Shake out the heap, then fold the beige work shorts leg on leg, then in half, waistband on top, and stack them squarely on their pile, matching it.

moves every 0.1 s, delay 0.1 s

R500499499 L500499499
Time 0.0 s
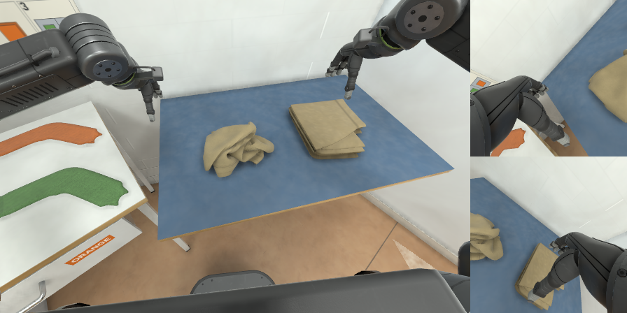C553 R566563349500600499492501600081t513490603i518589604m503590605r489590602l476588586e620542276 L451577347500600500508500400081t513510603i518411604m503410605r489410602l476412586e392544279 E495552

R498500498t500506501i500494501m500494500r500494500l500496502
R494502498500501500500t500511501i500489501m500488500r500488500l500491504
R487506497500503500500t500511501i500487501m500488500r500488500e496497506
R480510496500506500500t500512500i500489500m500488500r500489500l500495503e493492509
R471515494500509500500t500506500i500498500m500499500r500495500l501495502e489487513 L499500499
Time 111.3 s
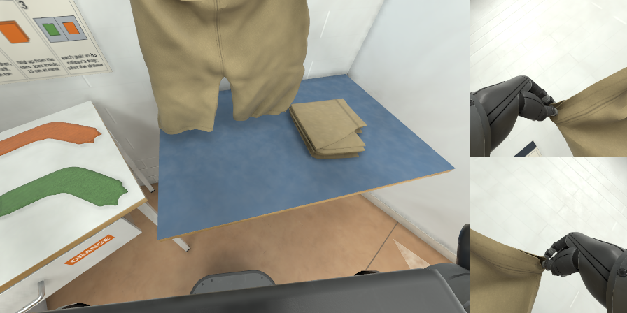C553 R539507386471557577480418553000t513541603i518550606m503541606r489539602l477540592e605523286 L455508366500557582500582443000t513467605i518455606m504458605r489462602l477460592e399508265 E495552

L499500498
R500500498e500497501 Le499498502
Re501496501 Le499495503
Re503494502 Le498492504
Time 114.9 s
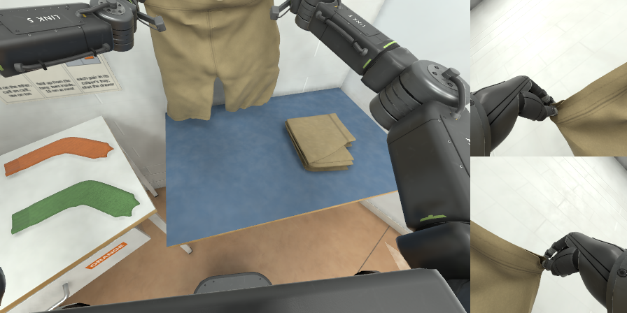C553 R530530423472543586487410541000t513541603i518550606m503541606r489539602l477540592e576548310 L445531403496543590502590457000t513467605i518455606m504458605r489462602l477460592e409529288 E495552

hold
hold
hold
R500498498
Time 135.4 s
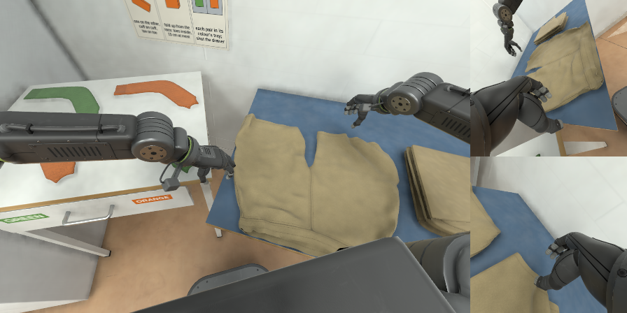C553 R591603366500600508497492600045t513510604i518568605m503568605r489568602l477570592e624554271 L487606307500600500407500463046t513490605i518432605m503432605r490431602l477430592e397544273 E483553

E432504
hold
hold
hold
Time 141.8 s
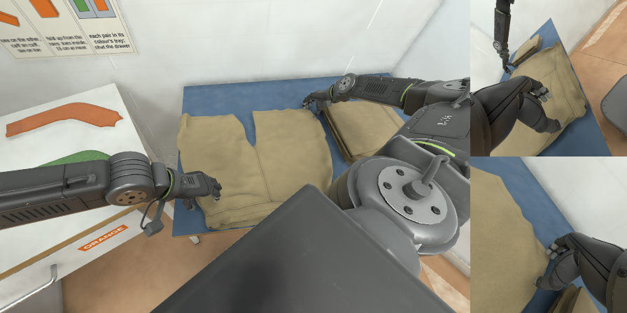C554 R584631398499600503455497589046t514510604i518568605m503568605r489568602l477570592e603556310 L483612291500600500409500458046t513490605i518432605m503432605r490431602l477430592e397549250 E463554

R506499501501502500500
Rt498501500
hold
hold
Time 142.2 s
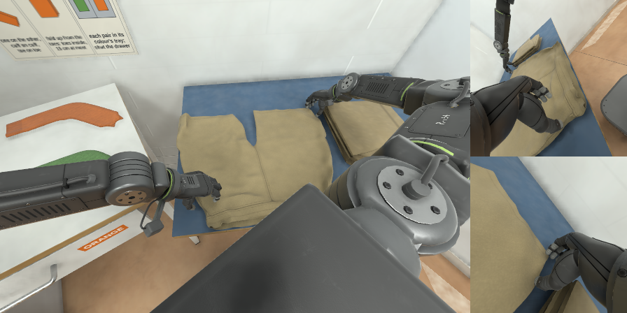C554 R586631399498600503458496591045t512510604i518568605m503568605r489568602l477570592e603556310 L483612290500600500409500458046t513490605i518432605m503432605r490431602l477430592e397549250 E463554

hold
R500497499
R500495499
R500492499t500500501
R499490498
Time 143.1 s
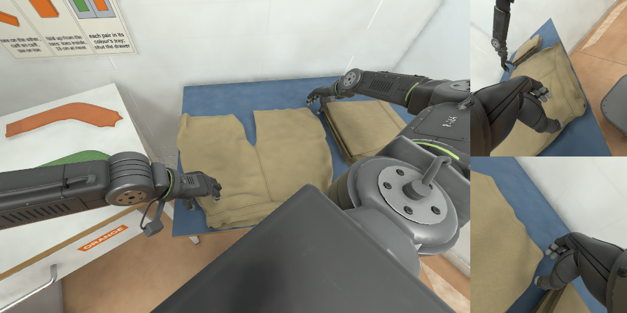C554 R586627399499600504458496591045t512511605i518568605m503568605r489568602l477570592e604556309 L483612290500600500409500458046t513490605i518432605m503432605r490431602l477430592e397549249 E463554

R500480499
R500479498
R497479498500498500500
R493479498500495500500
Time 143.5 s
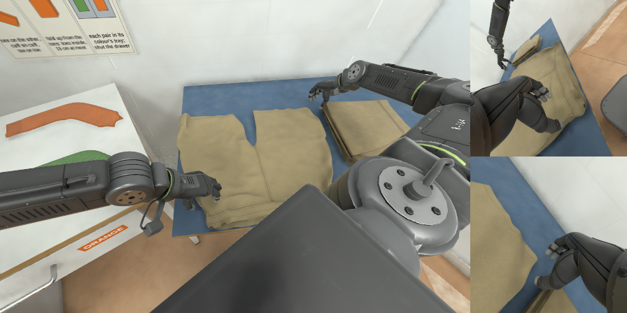C554 R586621399499600504458496591045t512511604i518568605m503568606r489568602l477570592e605555307 L483612290500600500409500458046t513490605i518432605m503432605r490431602l477430592e397549249 E463554

R485479497500492500500
R476479495500490500500
R466479493500488500500
R458479493500488501500
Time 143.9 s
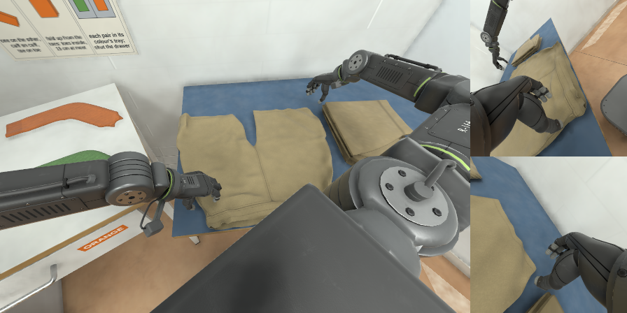C554 R582614398499600503451496587045t512511604i518568605m503568606r489568602l477570592e606555306 L483612290500600500409500458046t513490605i518432605m503432605r490431602l477430592e397549249 E463554

R451480492500488501500
R447483491499488500500
R445485490500488500500
R445488490500488500500
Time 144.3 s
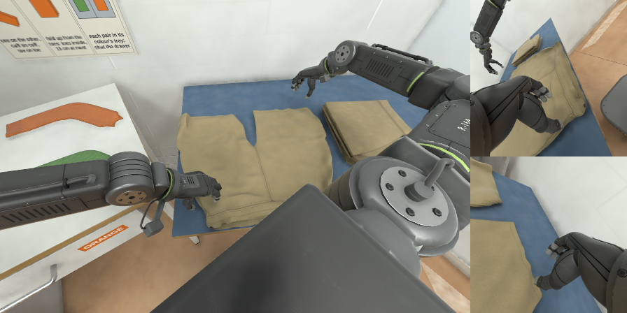C554 R566607396498600503439496579045t512511604i518568605m503568605r489568602l477570592e605554308 L483612290500600500409500458046t513490605i518432605m503432605r490431602l477430592e397549249 E463554

R448492491500489501500
R452495491500489501500
R455497492500490500500
R456498492500490500500
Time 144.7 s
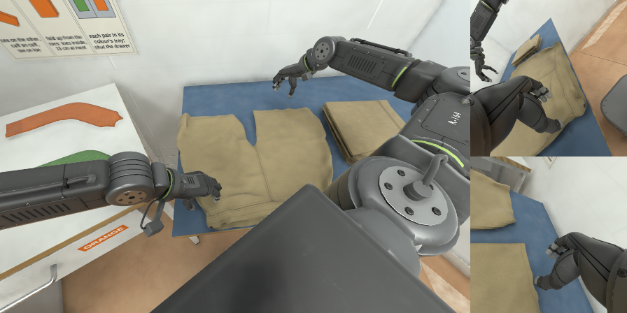C554 R546604393497600503427496568045t512511604i518568605m503568605r489568602l477570592e601553312 L483612290500600500409500458046t513490605i518432605m503432605r490431602l477430592e398548249 E463554

R457498492500490500500
R457499492500490501500
R457499492500490501500
R457499492500490500500
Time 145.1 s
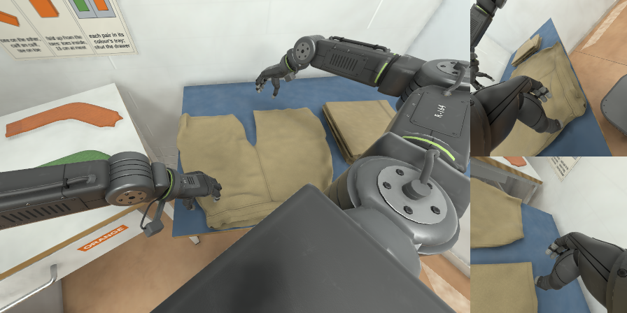C554 R530604391497600502419497559045t512511604i518568605m503568605r489568602l477570592e596553318 L483612290500600500409500458046t513490605i518432605m503432605r490431602l477430592e398548249 E463554

R457499492500490500500e479495518 Le500500499
R457499492500490500500
R457498492500490501500
R457498492500491500500
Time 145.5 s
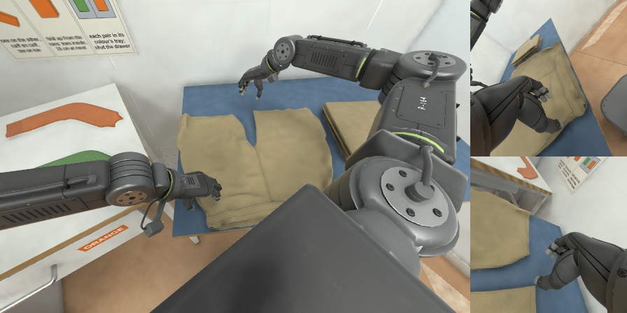C554 R515605389497600501413497549045t512511604i518568605m503568605r489568602l477570592e589552324 L483612290500600500409500458046t513490605i518432605m503432605r490431602l477430592e398549249 E463554

R457498492500491500500
R458498491500490500500
R458499491500490501500
R459499491500490501500e471498515 Le500499500
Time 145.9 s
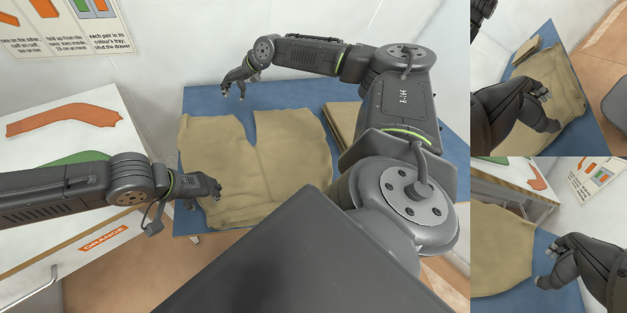C554 R500604387497600501408497538045t512511604i518568605m503568605r489568602l477570592e581552330 L483612290500600500409500458046t513490605i518432605m503432605r490431602l477430592e398549249 E463554

R459499492501490501500e469496514
R460499492501491500500e469498513
R460499492501491500500
R461499492500491500500
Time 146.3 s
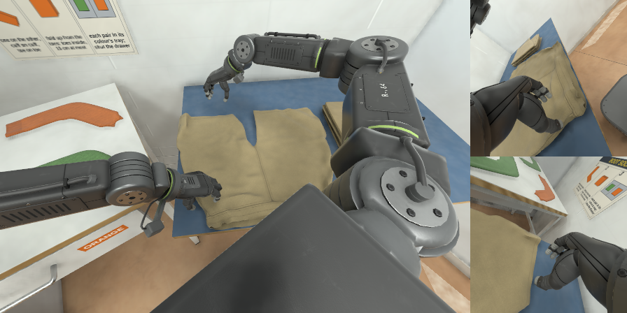C554 R486604384497600501404497527045t512511604i518568605m503568606r489568602l477570592e571550335 L483612290500600500409500458046t513490605i518432605m503432605r490431602l477430592e398548250 E463554

R461500492500491500500
R463502492500493500500
R466506492501494500500
R468507493501495501500
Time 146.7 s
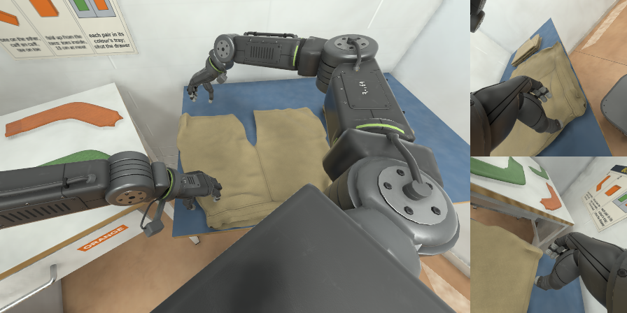C554 R473605382497600500402497517045t512511604i518568605m503568605r489568602l477570592e559551338 L483612290500600500409500458046t513490605i518432605m503432605r490431602l477430592e398548249 E463554

R471509493501495501500
R474510494500496501500
R478510494500496500500e475504503
R480509495500497500500
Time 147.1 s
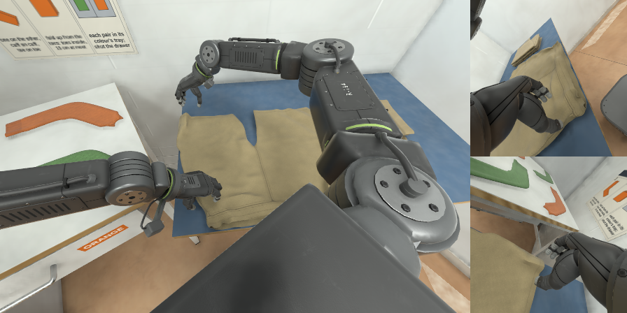C554 R464608381496600500401496512045t512511604i518568605m503568605r489568602l477570592e550554340 L483612290500600500409500458046t513490605i518432605m503432605r490431602l477430592e398548250 E463554

R483507496501497500500
R486506496
R488505496501498500500
R491503497500498500500
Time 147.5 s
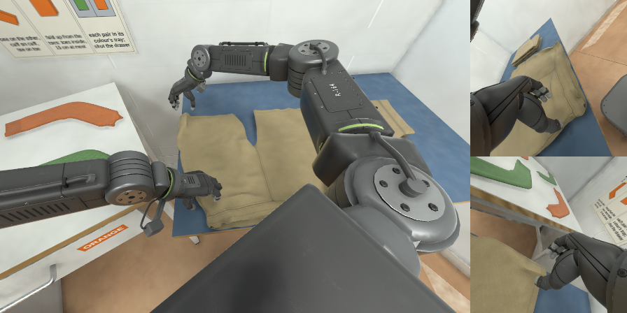C554 R458611380497600500400497508045t512511604i518568605m503568605r489568602l477570592e544554340 L483612290500600500409500458046t513490605i518432605m503432605r490431602l477430592e398548250 E463554

R493502497
R494502497
hold
hold
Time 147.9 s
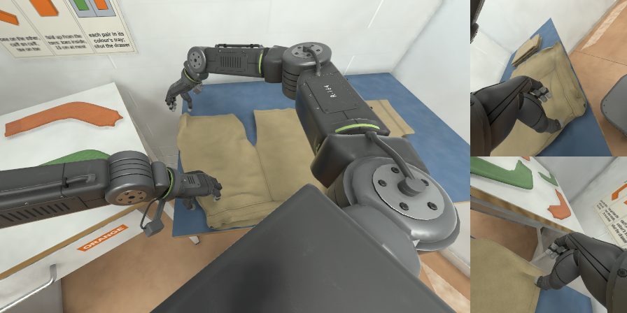C554 R455612379497600500400497507045t512511604i518568605m503568605r489568602l477570592e541556340 L483612290500600500409500458046t513490605i518432605m503432605r490431602l477430592e398548250 E463554

hold
hold
R499502500 L501502497t500495500i500505500m500505500r500504500l500504500
R498505502 L502506496500501500500t501488499i500506500m500503500
R496511504500499499500 L505512494500502499500t500498500i500502500m500501500r500502500l500501500
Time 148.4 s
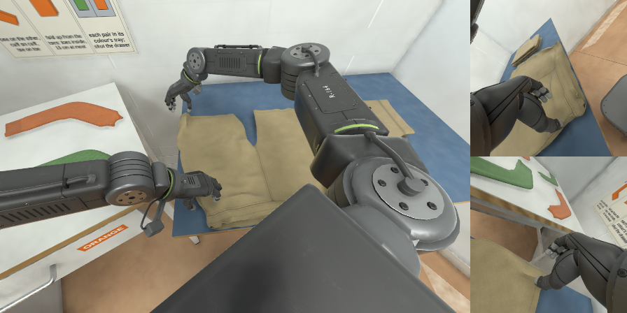C554 R454613379497600500400497507045t512511604i518568605m503568605r489568602l477570592e540556340 L483612290500600500409500458041t513487605i518434605m503434605r490433602l477432592e398548250 E463554

R495515507 L506517492501503499500t500493499i500504500m500502500r500502500l500501500
R494519507501499498500 L507520492501504499500t499503500i500500501m500502500l500501500
R495519506501500498500 L506521492501504499500i500500501
R497519502501500498500 L504521494501504499500i500499500
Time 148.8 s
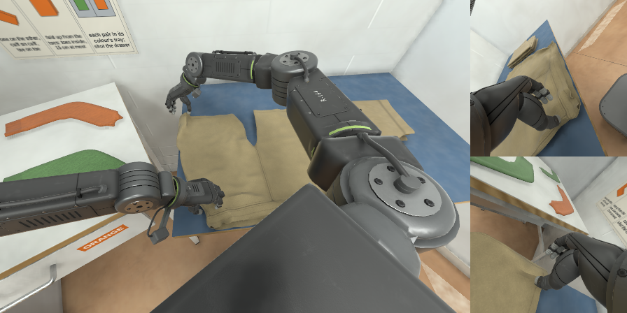C554 R452618382498600500400498505045t512511604i518568605m503568605r489568602l477570592e536559340 L485618288501600500408501462033t513483604i518437606m503436605r490436602l477434592e399552250 E463554

R498518501 L502520496
R500519499 L501519498
R500518499 L500518498500501500500
R500514498 L500514499
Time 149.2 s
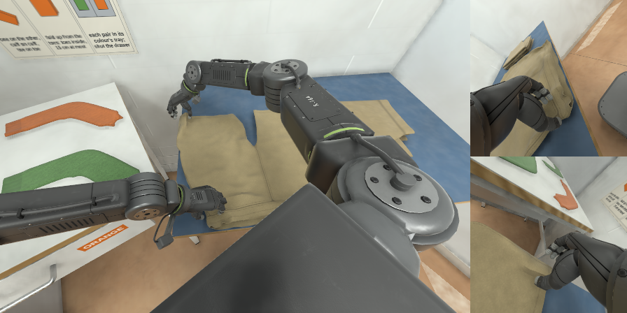C554 R452625383499600500400499506045t512511604i518568605m503568605r489568602l477570592e532563339 L486625287502600501406502465036t512485604i518437605m503437605r490436602l477434592e399557251 E463554

R500509499 L500509499
L500505499
hold
hold
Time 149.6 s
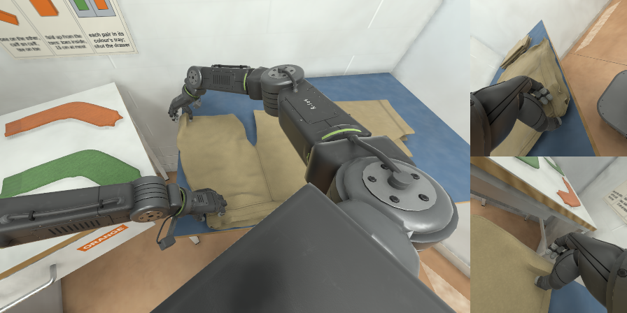C554 R452629383499600500400499506045t512511604i518568605m503568605r489568602l477570592e531566339 L486629287502600501406502465036t512485604i518437605m503437605r490436602l477434592e400560251 E463554

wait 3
R500499498
R500500498 L500500498
L500501498
hold
R500500499
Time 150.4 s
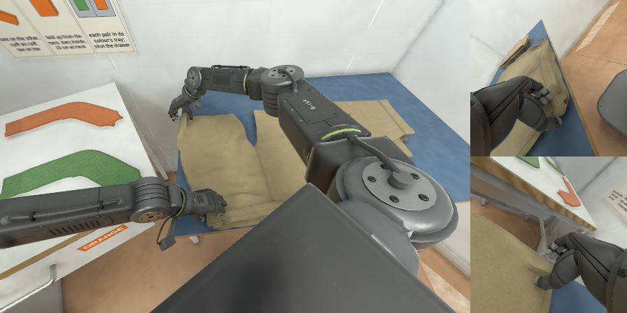C554 R452629383499600500400499506045t512511604i518568605m503568605r489568602l477570592e531566339 L486629287501600501406502465036t512485604i518437605m503437605r490436602l477434592e400560251 E463554

L501501499
hold
R500500498 L500501499
L500501499
